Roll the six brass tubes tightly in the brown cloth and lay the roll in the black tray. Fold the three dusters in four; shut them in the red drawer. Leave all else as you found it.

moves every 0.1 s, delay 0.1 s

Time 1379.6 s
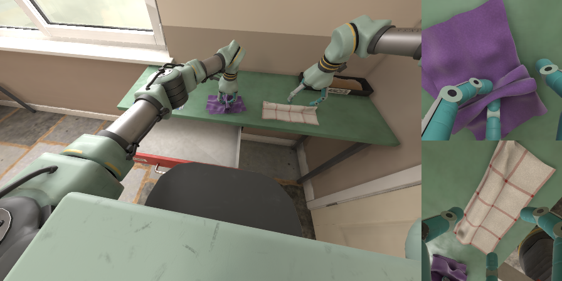C556 R596599374504598521483521404083t500451647i543525647m457525647e613524295 L520622394499599512498488599043t500570646i509498645m490498645e471561336 E510556

L499491499
L499487499
L499486498
L498485498
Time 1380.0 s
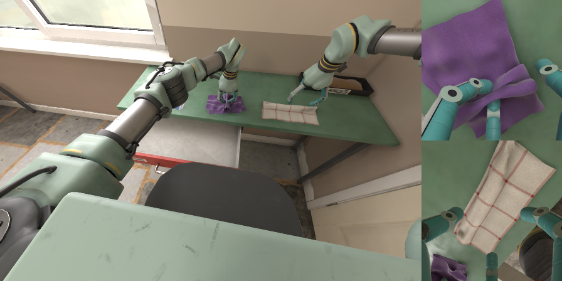C556 R596599374504598520483521404083t500451647i543525647m457525647e613524295 L520620394499599512497488599043t500570646i509498645m490498645e471560335 E510556

L498485498
L499485497
L499484496
L500479494
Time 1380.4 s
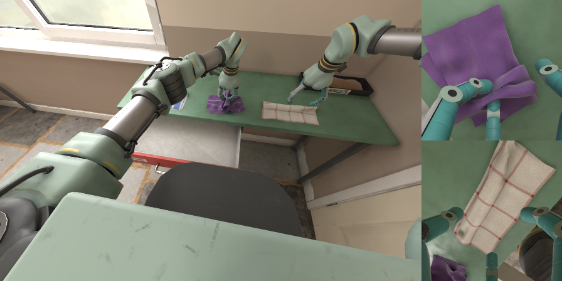C556 R596599374504598521483521404083t500451647i543525647m457525647e613524295 L520616393499599512498488599043t500570646i509498645m490498645e470558336 E510556

L499474492
L500470491
L499469490
L501470488
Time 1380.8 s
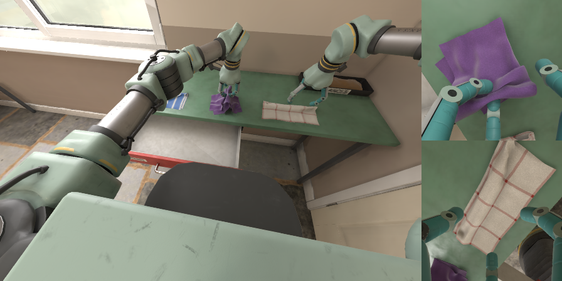C556 R596599373504598520483521404083t500451647i543525647m457525647e613524295 L520608392499599512497488599043t500570646i509498645m490498645e468554337 E510556

L502472486500501500500
L503475482
L504478479500502500500
L505480476500502500500
